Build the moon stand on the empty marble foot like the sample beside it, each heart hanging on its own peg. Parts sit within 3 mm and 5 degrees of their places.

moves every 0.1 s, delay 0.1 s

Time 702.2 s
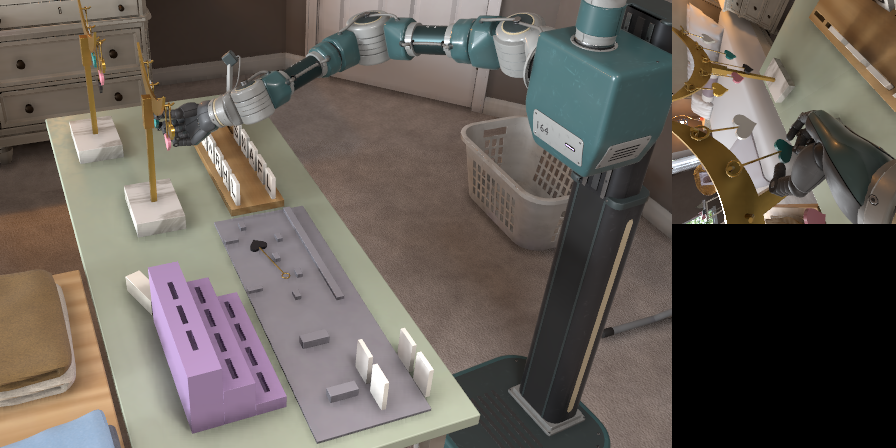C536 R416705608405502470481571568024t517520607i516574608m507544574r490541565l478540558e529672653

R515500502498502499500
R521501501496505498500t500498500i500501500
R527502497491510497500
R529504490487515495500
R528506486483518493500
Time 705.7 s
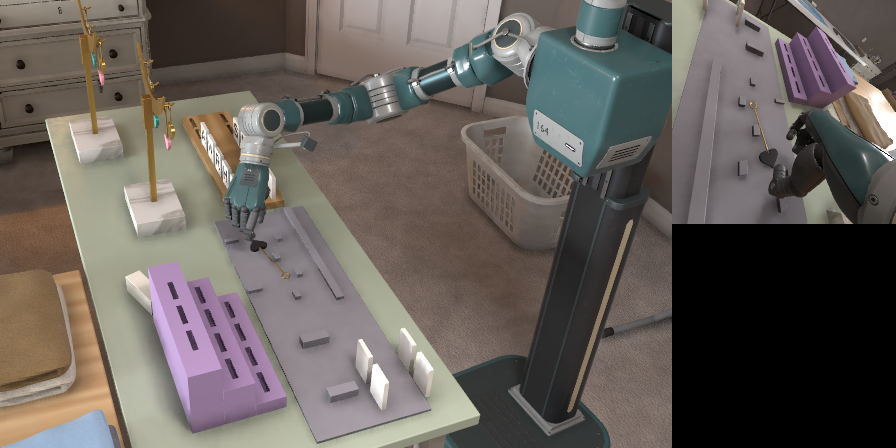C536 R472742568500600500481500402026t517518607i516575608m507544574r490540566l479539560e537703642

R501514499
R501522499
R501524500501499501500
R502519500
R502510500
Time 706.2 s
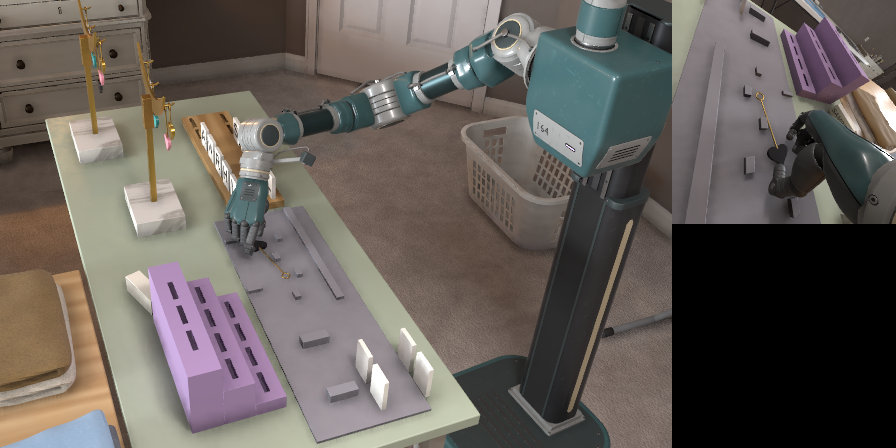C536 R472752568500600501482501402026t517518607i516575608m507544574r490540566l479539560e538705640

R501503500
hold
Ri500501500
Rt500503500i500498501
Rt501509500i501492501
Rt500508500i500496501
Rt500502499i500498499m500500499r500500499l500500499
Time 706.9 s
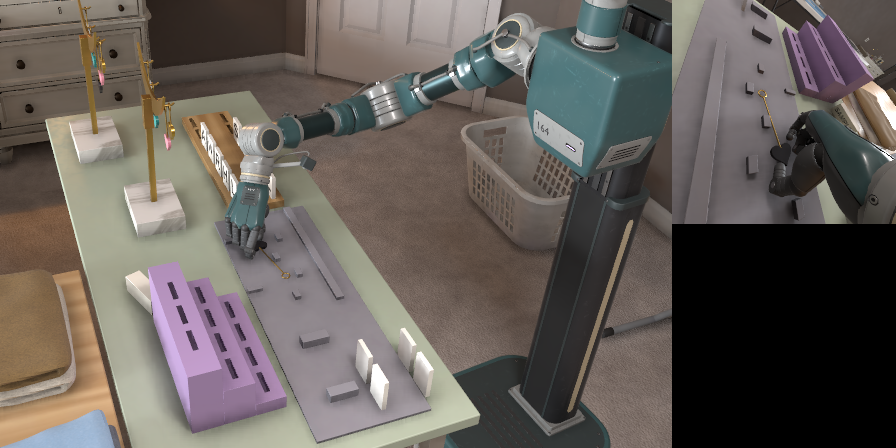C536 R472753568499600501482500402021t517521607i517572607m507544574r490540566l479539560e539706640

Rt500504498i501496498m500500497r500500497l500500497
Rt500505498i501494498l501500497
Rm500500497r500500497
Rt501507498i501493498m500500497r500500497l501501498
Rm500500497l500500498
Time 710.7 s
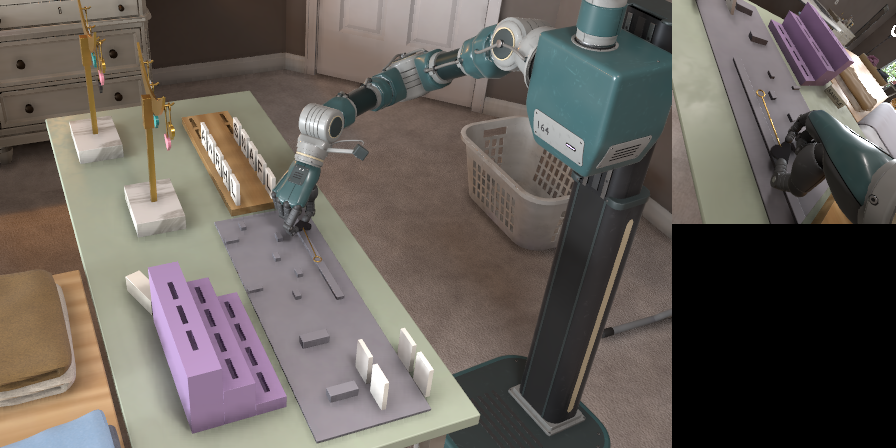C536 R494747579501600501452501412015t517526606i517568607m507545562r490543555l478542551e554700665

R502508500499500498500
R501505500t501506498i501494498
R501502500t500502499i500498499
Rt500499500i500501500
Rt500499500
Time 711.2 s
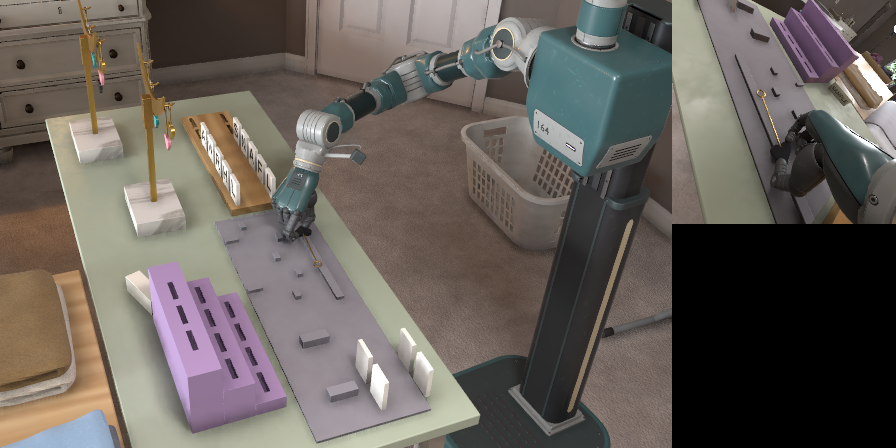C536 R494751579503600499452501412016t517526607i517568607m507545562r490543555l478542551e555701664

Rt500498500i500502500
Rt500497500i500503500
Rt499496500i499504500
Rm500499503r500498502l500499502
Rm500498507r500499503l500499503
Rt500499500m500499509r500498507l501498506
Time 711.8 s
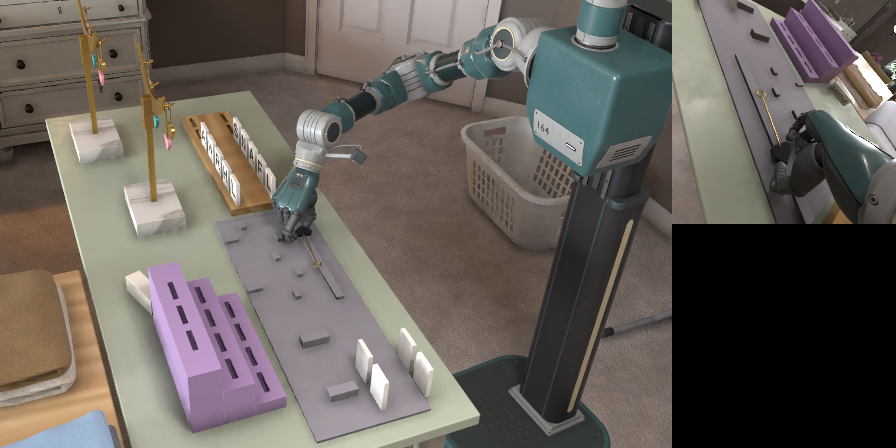C536 R495751579503600499452501412023t516521607i516573607m507545563r490543556l478542551e555701664

Rr500500505l501499503
Rm500500505r500499503l500500502
Rr500500502l500500502
Rr500500502
Rr500500502
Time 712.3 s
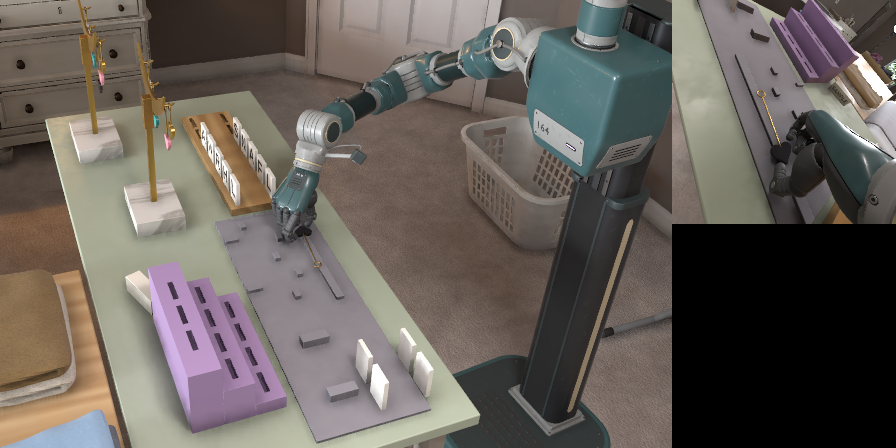C536 R494751579503600499452501412023t516520607i516574607m507543574r490541563l478540557e555701664

Rr500500502l500500501
R501496499500501500500l500500501
R501492499501502501500t500498500i500503500r500499501
R502488499503506502500t499496500i499504500r500499501
R503486499504512503500l501499501
R503488498506519505500i500502500
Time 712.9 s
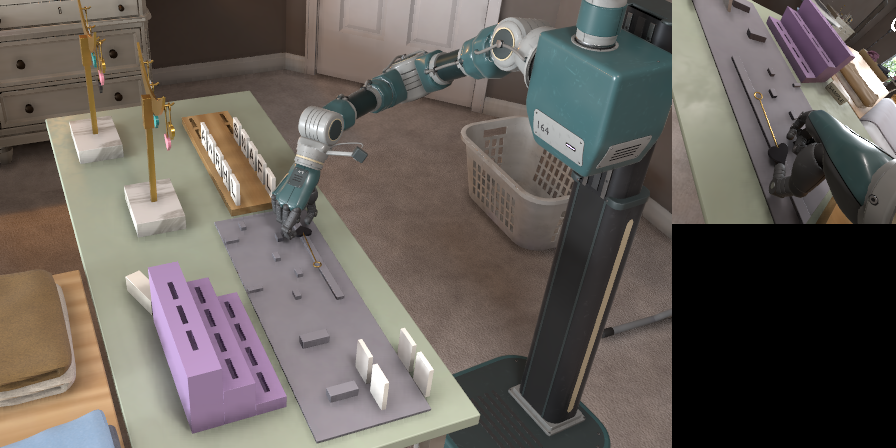C536 R495748579502600501449502414026t516518607i516576607m507543574r490540566l478540558e554700665

R503490497508525506500t500499500
R503491496509527507500
R503491495509527508500
R503492495509526507500
R503493496508524506500
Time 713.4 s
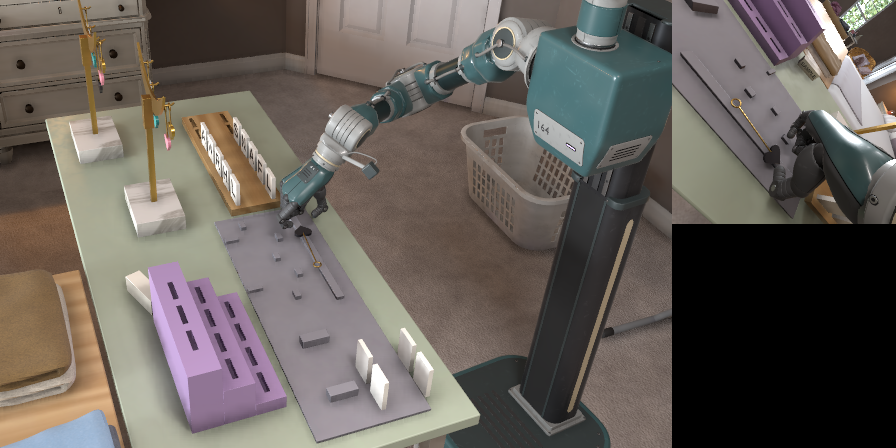C536 R495743578494599515417503444029t516516607i516578607m507543574r490540566l479539559e554708658

R503496496506518505500
R503498497504511503500
hold
hold
hold
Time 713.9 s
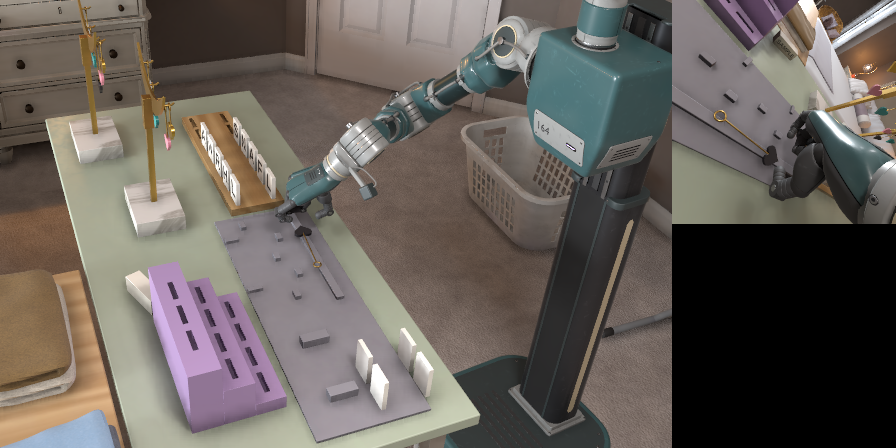C536 R496740577492596525405500470029t516516607i516578607m507543574r490540566l479539559e553714647

R501507500
R501514502
R501521504500499501500
R501524504
R501519503
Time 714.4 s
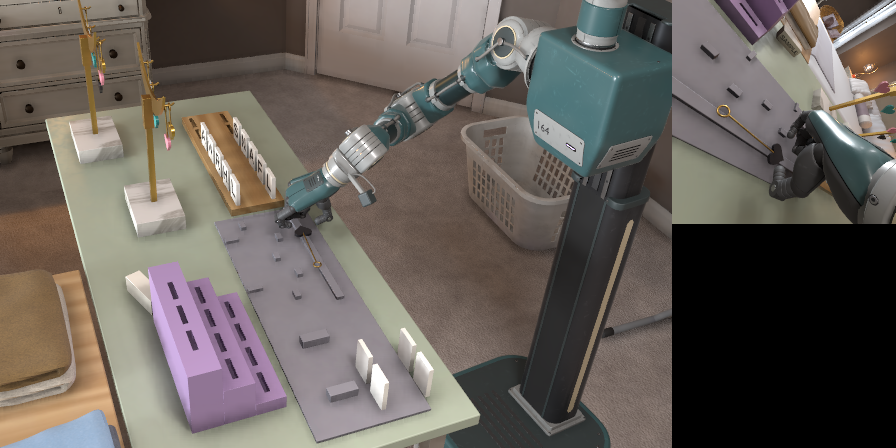C536 R496746578492596525405500470029t516516607i516578607m507543574r490540566l479539559e555715649

R500510501
R501503500
hold
R501500500
Rt501502499i500497500
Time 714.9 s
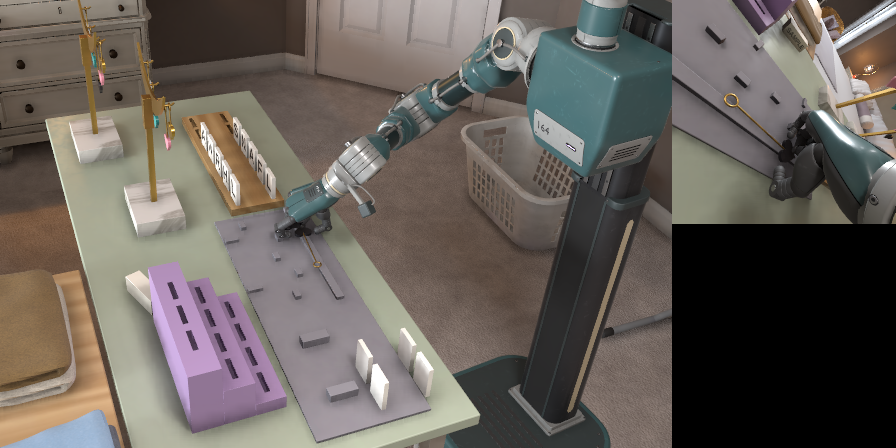C536 R496752579491596525405499469029t516516607i516578607m507543574r490540566l479539559e557716650

Rt501508499i500492500
Rt501508500i501494500
Rt500503500i500498500r500500499
Rt500503499i500496499m500500497r500500497l500500498
Rt500506498i501493498
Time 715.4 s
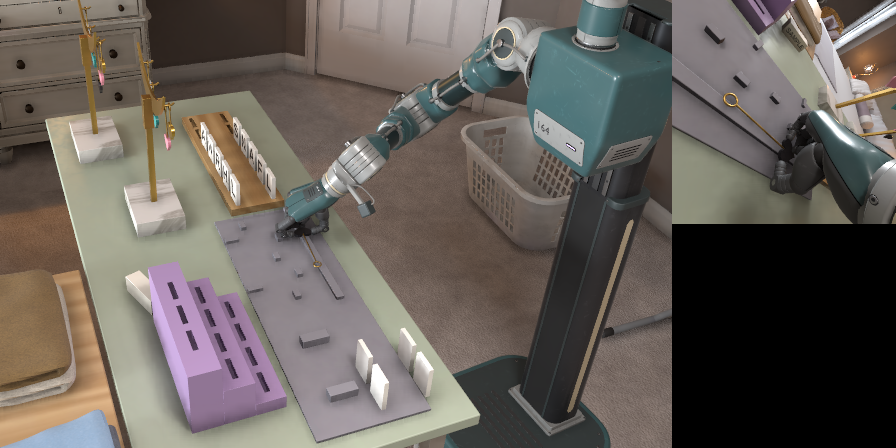C536 R495752579491596525405499469020t516523606i517573607m507543574r490540566l479539559e557716650

Rm500500497r500500497l501500497
Rt501507498i501493498m500500497r500500497
Rt501507499i501493498m500500497r500500497l501501498
Rm500500497r500500497l500500498
Rt501507498i501492498m500500497r500500497l500500498
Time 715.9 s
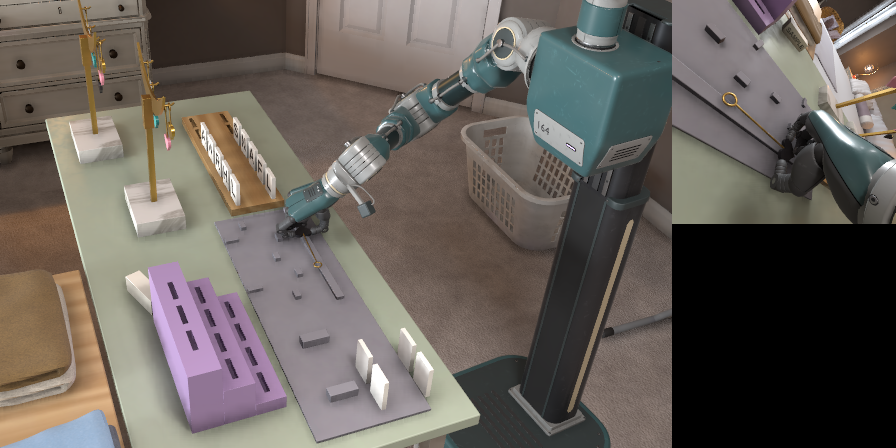C536 R495752579491596525405499469017t517524606i517571607m507543568r490540561l479540555e557716650

hold
R501498499m500500497r500501498l500501498
R501495499
R500486500498502502500
R499477501495504503500m500501499r499501499l500501499
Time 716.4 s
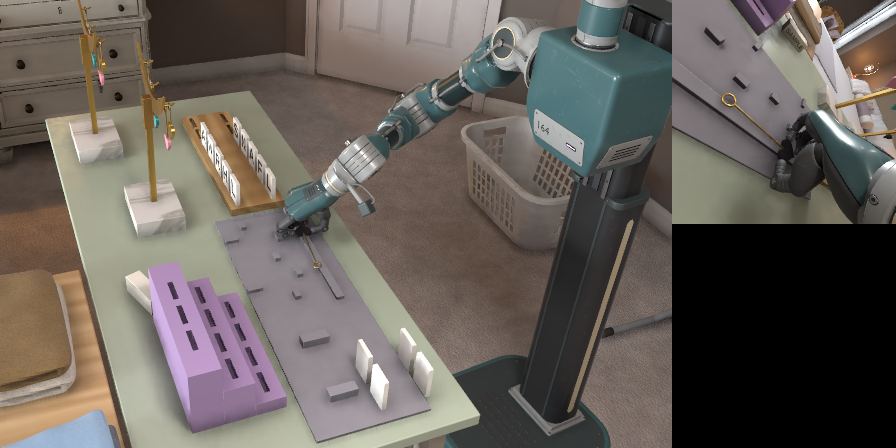C536 R495750579491596525405499469017t517524606i517570607m507543564r491540558l479540552e557716650

R495467501489508505500
R490461502484512508500
R485460504480515510500m500501499r500501499l500501499
R480464506479517511500
R475469508479517511500
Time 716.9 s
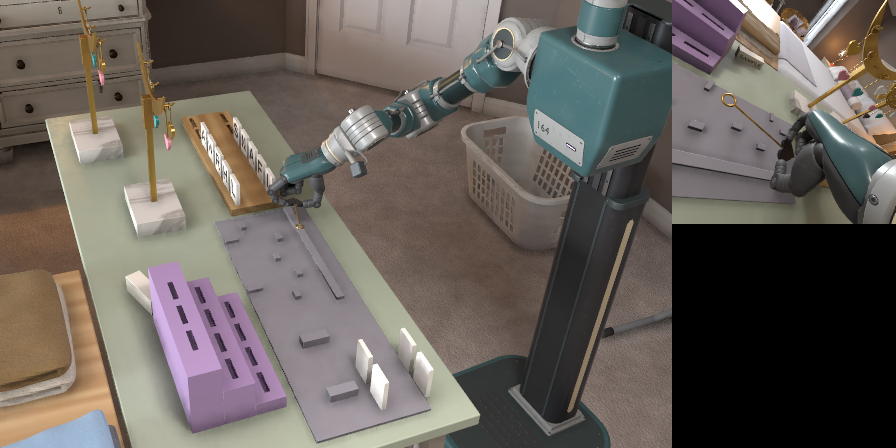C536 R489732580481598501402482492018t517524606i517570607m507545563r490542557l478542551e558715652

R471474509478517511500
R469478511478517512500
R468482512479517512500
R466485514479517511500e506512486
R465488515478517511500e505513483
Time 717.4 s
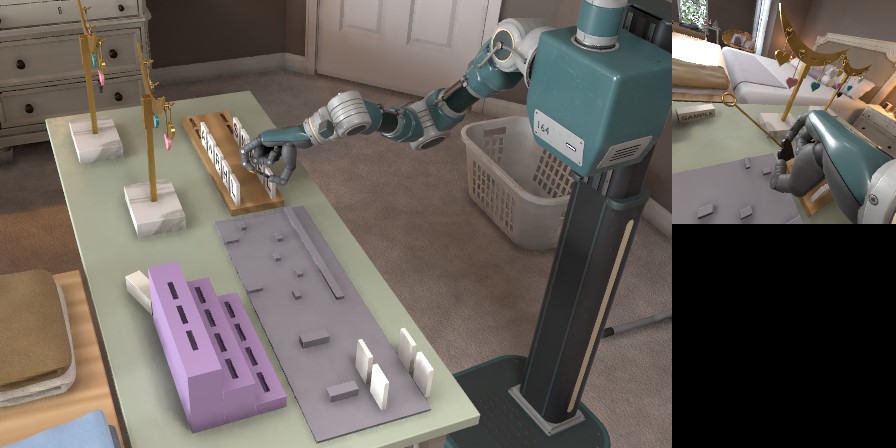C536 R471719584459587471411469533018t517524606i517570607m507545563r490542556l478542551e563721647

R465491517478517512500e506514478
R466493517478517512500e504515473
R466495517479517511500e501513468
R466497517479517511500e498512464
R465498517478518512500e494509460
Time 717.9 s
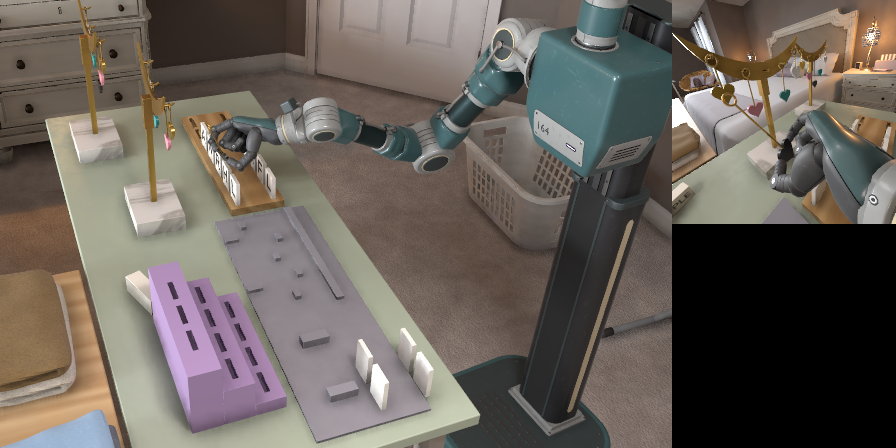C536 R450714592433561457433476570018t517524606i517570607m507545563r490542556l478542551e565728635

R464500516478518512500
R464500513480516511500
R467501509483514509500
R474501505487510506500
R483500501492507504500
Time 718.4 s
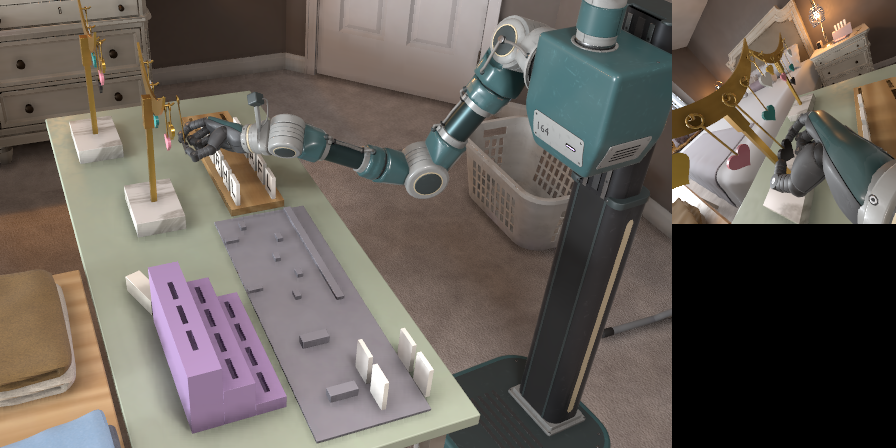C536 R430714600413532462458497591018t517524606i517570607m507545563r490542556l478542551e559730613

R493498500
R499499499499501501500
R501498500
hold
hold
hold
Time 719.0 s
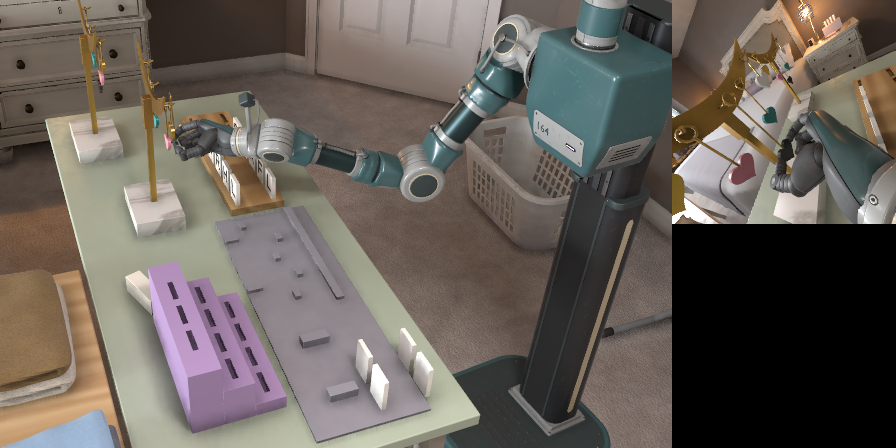C536 R427714600411528464462501593018t517524606i517570607m507545563r490542556l478542551e556728607

hold
R502498500
hold
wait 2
R498498499500502503500e497498501
R494498499500502505500e494496501
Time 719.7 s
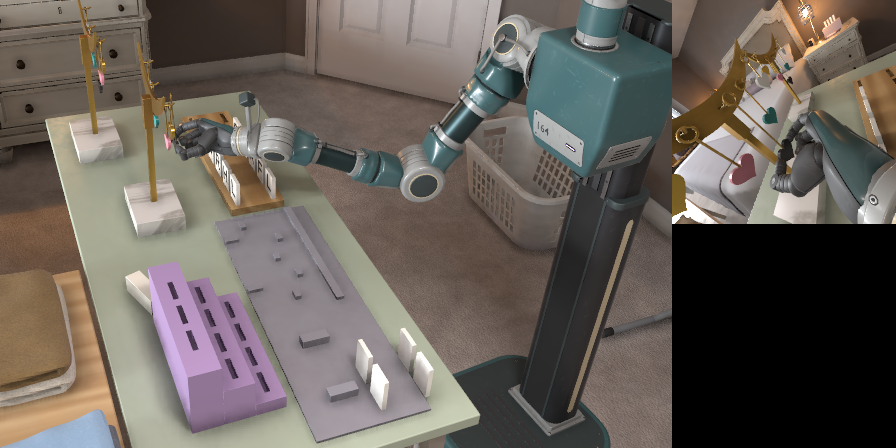C536 R427713600411527464463500593018t517524606i517570607m507545563r490542556l478542551e556728607

R491498497500502505500e492495500
R490499496500502504500e490494499
R490500496
R491501496
R493502496
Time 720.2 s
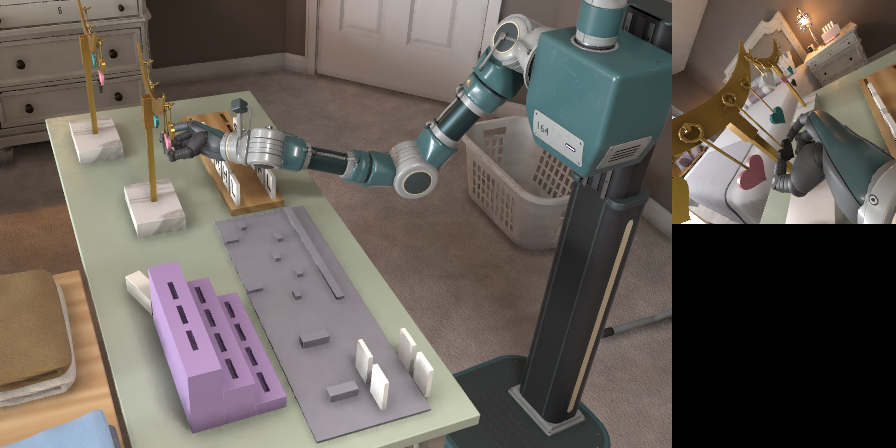C536 R421713599408521467466498594018t517524606i517570607m507545563r490542556l478542551e552726606

R496501497
R499499498
R501499499
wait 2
R501501500501499500500
R501502500t500505499i501494498r500501500
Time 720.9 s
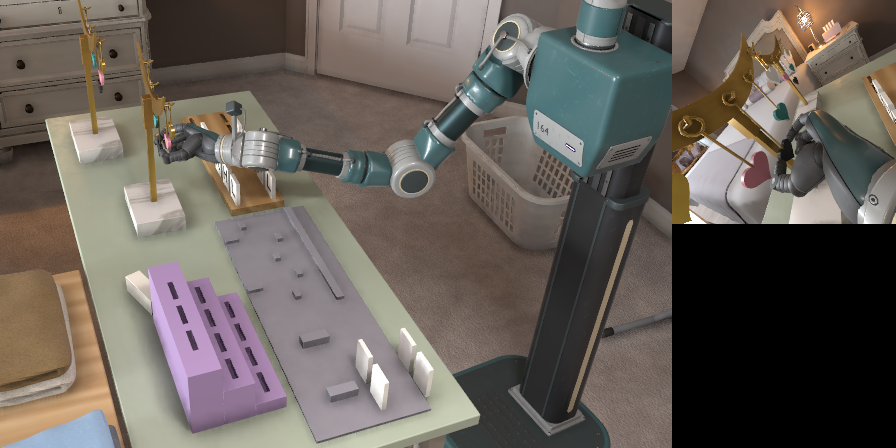C536 R419714597408521467466498594018t517524606i517570607m507545563r490542556l478542551e550724605

Rt500502500i500498500
Rt500499500i500501500r500499500
Rt500499500i500501500r500499500
Rt500498500i500501500
Rt500497500i500502500
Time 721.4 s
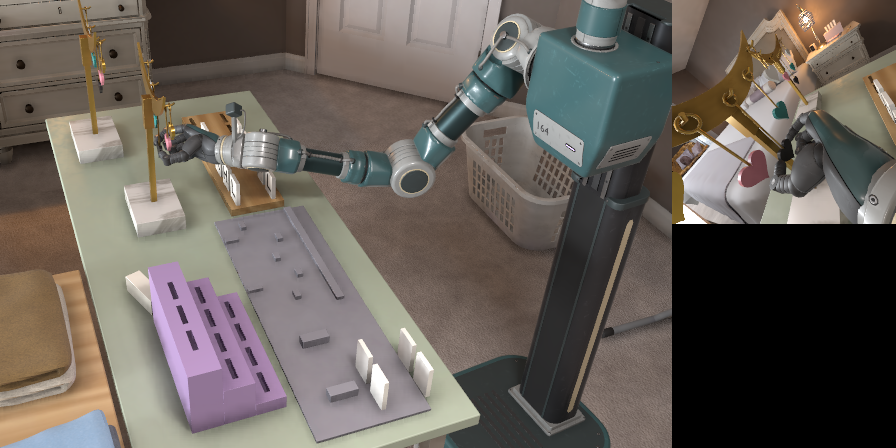C536 R419715598408522466465498594020t517523606i517572608m507545563r490542556l478542551e551724605

Rt498495500i499504499m500499502r500500501l500499501
Rt499496500m500499506r500498503
Ri500502500m500498507r500499506l501498505
Rm500499507r500499504l500499503
Rm500500505r500500503l501499505
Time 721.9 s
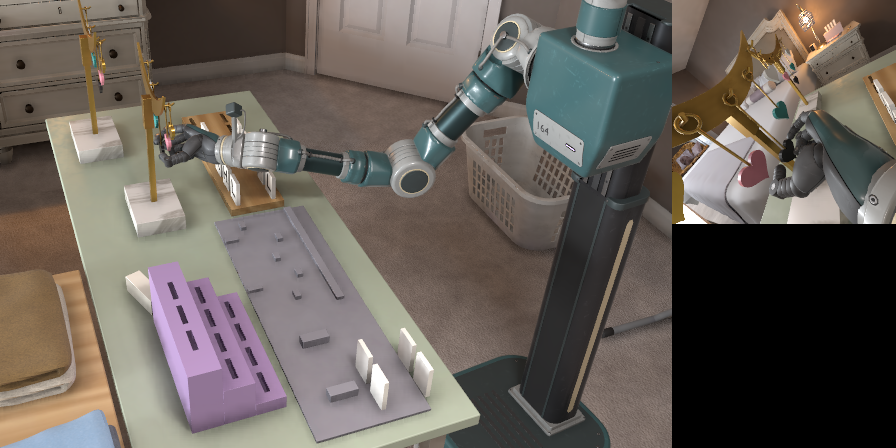C536 R419715598408522466465498594027t516518606i516576607m507543568r490540559l478541553e551724605

Rm500501504r500500502l501499504
Rr500500502l501499504
Rr500500502l500500502
Rr500500502l500500501
R502499500r500500502
R505499501
